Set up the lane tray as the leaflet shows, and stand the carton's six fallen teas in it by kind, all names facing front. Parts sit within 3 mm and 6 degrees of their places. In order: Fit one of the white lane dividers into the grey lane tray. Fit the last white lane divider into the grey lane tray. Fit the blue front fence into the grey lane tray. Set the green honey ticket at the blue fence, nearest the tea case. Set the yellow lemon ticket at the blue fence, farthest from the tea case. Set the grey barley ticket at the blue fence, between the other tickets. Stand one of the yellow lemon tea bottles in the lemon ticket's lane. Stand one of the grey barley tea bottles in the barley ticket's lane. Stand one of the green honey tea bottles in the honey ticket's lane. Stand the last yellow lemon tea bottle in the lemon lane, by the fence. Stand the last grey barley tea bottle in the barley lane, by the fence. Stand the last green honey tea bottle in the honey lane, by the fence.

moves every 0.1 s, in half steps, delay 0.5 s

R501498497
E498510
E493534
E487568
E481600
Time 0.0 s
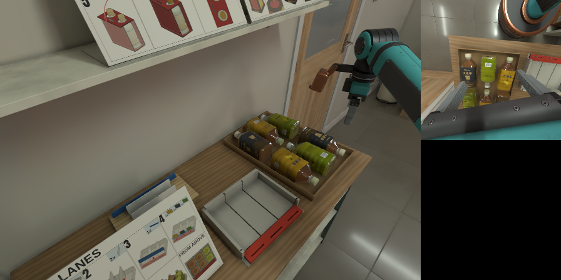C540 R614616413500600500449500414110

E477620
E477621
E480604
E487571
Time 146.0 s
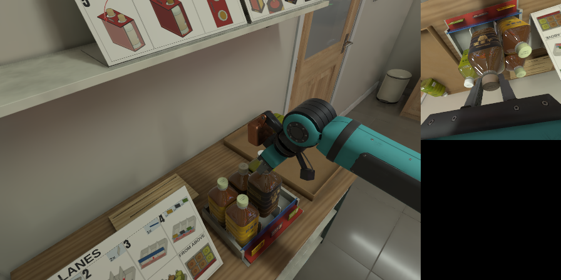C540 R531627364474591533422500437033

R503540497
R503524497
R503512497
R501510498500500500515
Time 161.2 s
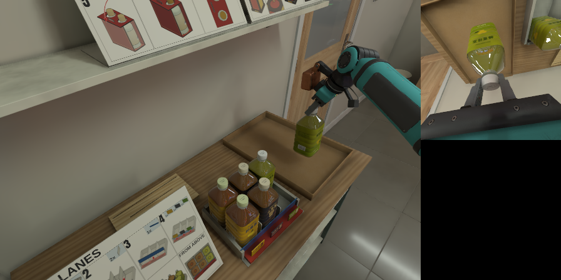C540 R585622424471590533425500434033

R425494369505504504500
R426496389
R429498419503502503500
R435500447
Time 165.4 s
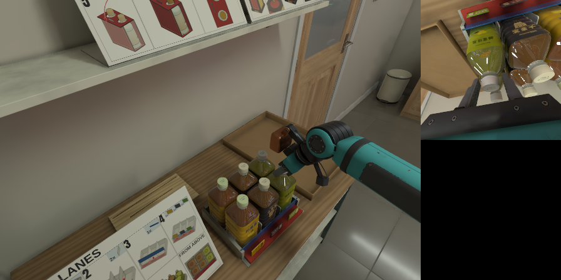C540 R549645379469587539422500437048

R568432416
R583446397
R587460393
R582468399
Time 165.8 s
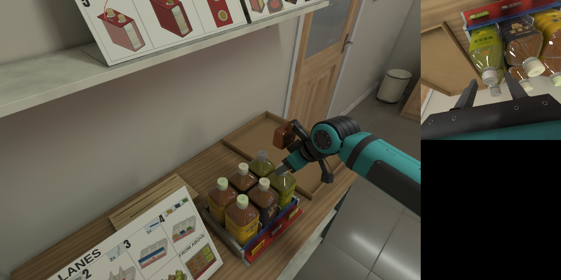C540 R552638376469587539422501437060

R564478421
R545484444
R525492469
R513496487
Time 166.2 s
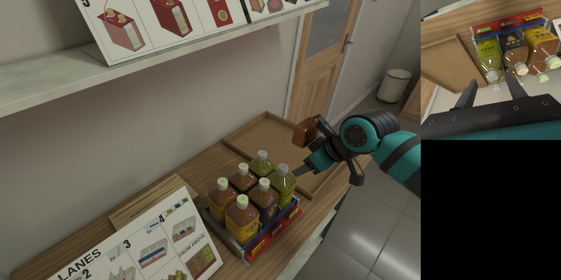C540 R564628361469586539422500437060

hold
hold
hold
hold
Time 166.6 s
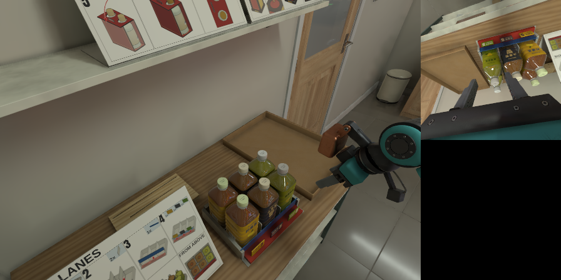C540 R572625350469586540422501437060

hold
R502500501
hold
hold
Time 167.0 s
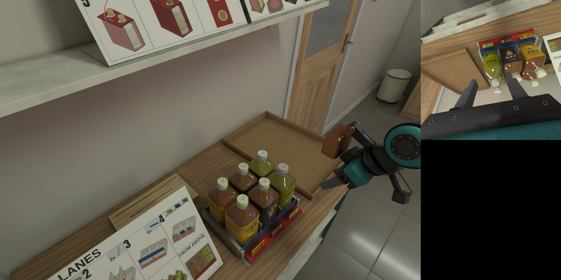C540 R573625349469587539422501437060

hold
hold
hold
hold
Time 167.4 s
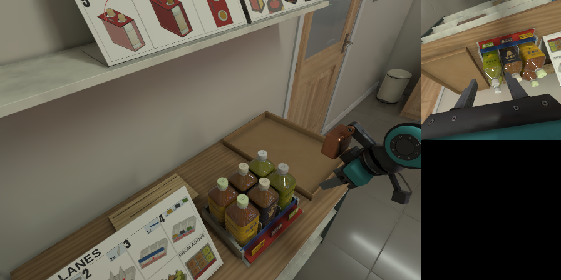C540 R573625349469587539422501437060

hold
hold
hold
hold
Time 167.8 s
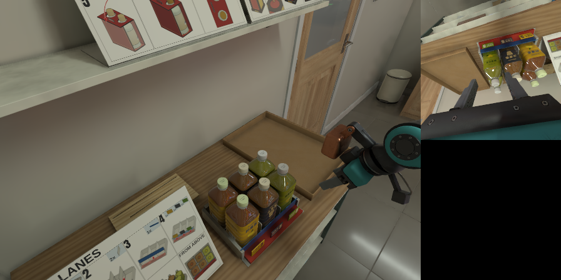C540 R573625349469587539422501437060

done
